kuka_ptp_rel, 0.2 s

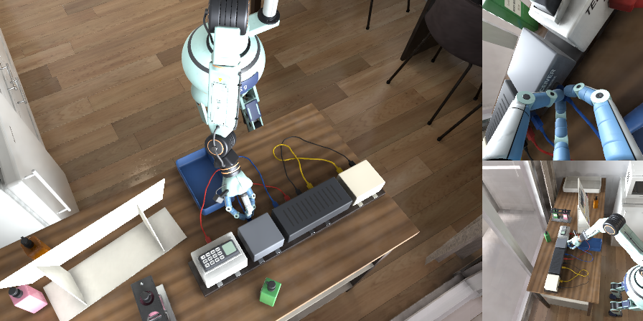R joints 32 41 104 -69 -24 -137, 560 -274 55, 65 -2 -76, -76 -3 -65, 5, tips 0 -6 141, 12 4 144, -12 3 144. Torso joints 280. Base. Camera 968 -532 1190, -44 26 -86, 50 87 0

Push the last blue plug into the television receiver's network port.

PTP_REL {A1 -0.19, A2 0.41, A3 -0.63, A4 -0.26, A5 0.19, A6 0.45}
GRIP(0.0)
SET_middle({middle_x 0.8, middle_y -0.9, middle_z -0.9})
